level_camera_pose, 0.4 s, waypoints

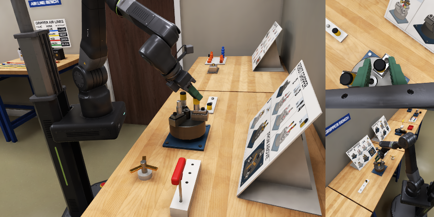R 90 320 804, 58 78 26, 41 0 -91, 31. Base. Camera 495, -3 41 91, 100 8 0
R522580451558578526541500409031 B500500500

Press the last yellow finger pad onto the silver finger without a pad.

R524574457557577527543500410031
